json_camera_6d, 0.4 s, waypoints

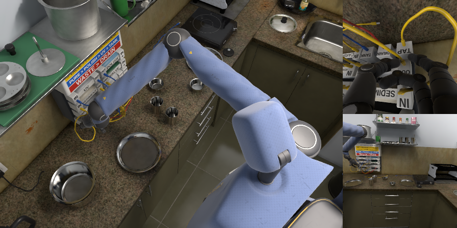R -435 16 1546, -45 -4 89, -77 52 -37, 0, tips 0 -10 169, 15 29 178, -15 -25 120. Base. Camera 1502, 0 -55 -83
{"arm": {"position": [-0.435, 0.016, 1.546], "rotation": [0.453, 0.850, 0.268, -0.767, 0.525, -0.368], "gripper": 0.000, "thumb": [0.000, -0.010, 0.169], "index": [0.015, 0.029, 0.178], "middle": [-0.015, -0.025, 0.120]}, "base": [0.000, 0.000, 0.000]}

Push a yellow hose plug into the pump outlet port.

{"arm": {"position": [-0.409, 0.030, 1.501], "rotation": [0.451, 0.852, 0.266, -0.767, 0.523, -0.371], "gripper": 0.000, "thumb": [0.000, -0.010, 0.169], "index": [0.015, 0.029, 0.178], "middle": [-0.015, -0.026, 0.119]}, "base": [0.000, 0.000, 0.000]}
